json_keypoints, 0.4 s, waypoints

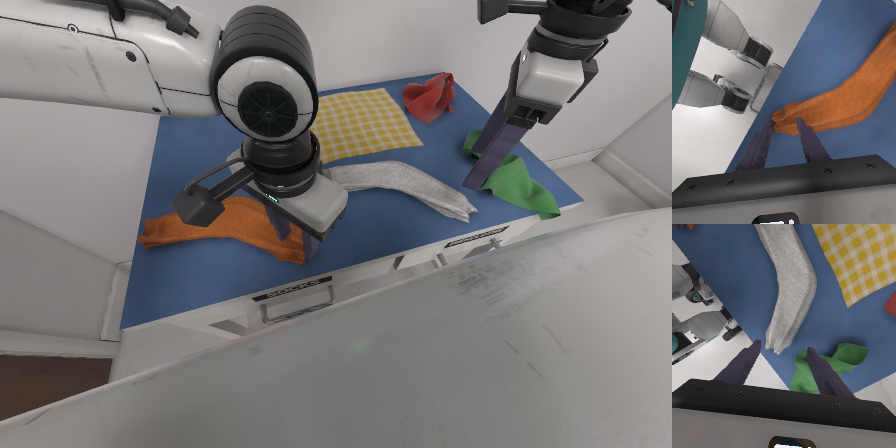R 336 -345 862, 0 0 -100, 71 -71 0, 84. L 322 -18 801, 7 5 -100, 80 60 9, 46. Base. Head -19 58. Camera 135 -22 1137, 50 -17 -85, -32 -95 0
{"right": {"points": [336.2, -345.1, 982.1, 299.3, -307.8, 862.2, 373.1, -381.2, 861.9]}, "left": {"points": [313.6, -24.8, 920.5, 348.9, 1.4, 804.1, 296.0, -38.2, 798.0]}, "base": [0.0, 0.0, 0.000], "head": [-0.327, 1.014]}

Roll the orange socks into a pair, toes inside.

{"right": {"points": [336.2, -344.8, 982.2, 299.4, -307.6, 862.3, 373.1, -381.0, 862.0]}, "left": {"points": [313.8, -24.3, 897.3, 349.1, 1.8, 780.8, 296.2, -37.7, 774.8]}, "base": [-0.1, 0.0, 0.000]}
